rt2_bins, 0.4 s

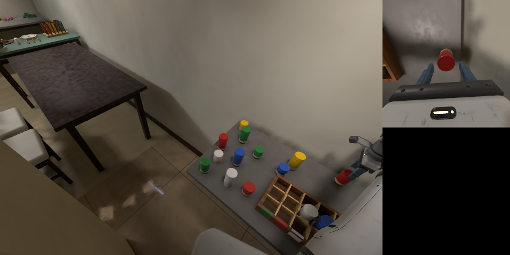R 657 -319 109, 0 1 -100, 95 -31 0, 64. Base. Camera -2 184 773, 64 30 -71, 42 -91 0

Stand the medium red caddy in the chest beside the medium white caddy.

0 128 128 108 128 128 128 108 128 128 128
